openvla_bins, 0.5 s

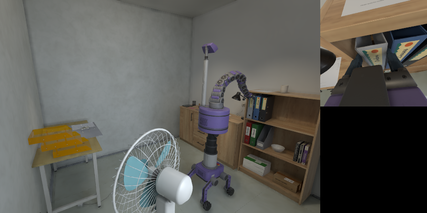R 1286 -114 2220, 72 42 55, 52 19 -83, 73. Base. Camera 671, 0 -98 -22

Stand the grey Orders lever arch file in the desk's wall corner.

122 128 123 128 128 128 172 128 128 128
